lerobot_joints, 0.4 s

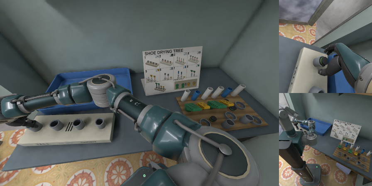R joints 82 -8 -86 65 48 -67 41, 605 250 927, 11 -13 -98, 82 57 2, 68, tips 15 6 125, 23 89 126, 6 87 125, -10 41 63, -22 40 57. Torso joints 664. Base. Head -37 48. Camera 117 -47 1383, 53 -40 -75, -60 -80 0
{"j1.pos": 81.9, "j2.pos": -8.2, "j3.pos": -86.1, "j4.pos": 65.3, "j5.pos": 48.4, "j6.pos": -67.4, "j7.pos": 41.2, "grip.pos": 70, "thumb_x.pos": 15.1, "thumb_y.pos": 5.6, "thumb_z.pos": 124.7, "index_x.pos": 23.4, "index_y.pos": 89.4, "index_z.pos": 125.6, "middle_x.pos": 5.9, "middle_y.pos": 87.2, "middle_z.pos": 125.5, "ring_x.pos": -10.0, "ring_y.pos": 40.9, "ring_z.pos": 63.2, "little_x.pos": -22.1, "little_y.pos": 40.0, "little_z.pos": 56.9, "t1.pos": 663.7, "forward.pos": 0.0, "left.pos": 0.0, "turn_left.pos": 0.0, "pan.pos": -36.9, "tilt.pos": 48.1}

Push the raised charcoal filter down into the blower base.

{"j1.pos": 85.4, "j2.pos": -8.7, "j3.pos": -85.6, "j4.pos": 60.3, "j5.pos": 57.3, "j6.pos": -63.6, "j7.pos": 38.2, "grip.pos": 70, "thumb_x.pos": 15.5, "thumb_y.pos": 6.0, "thumb_z.pos": 124.7, "index_x.pos": 23.5, "index_y.pos": 87.9, "index_z.pos": 125.4, "middle_x.pos": 5.9, "middle_y.pos": 87.2, "middle_z.pos": 125.4, "ring_x.pos": -9.9, "ring_y.pos": 40.7, "ring_z.pos": 65.7, "little_x.pos": -20.9, "little_y.pos": 39.7, "little_z.pos": 59.0, "t1.pos": 663.0, "forward.pos": 0.0, "left.pos": 0.0, "turn_left.pos": 0.0, "pan.pos": -36.9, "tilt.pos": 48.1}
